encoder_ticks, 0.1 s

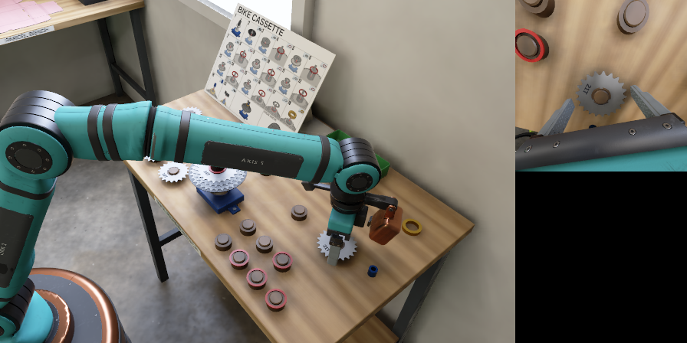R joints 45 24 80 0 76 22, 648 -584 31, 0 0 -100, 92 40 0, 102. Base. Camera 97 -847 789, 54 49 -69, 68 -73 0
2558,2319,2958,2048,2914,2293,102,0,0,2048

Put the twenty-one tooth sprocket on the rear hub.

2558,2320,2962,2048,2908,2293,102,0,0,2048
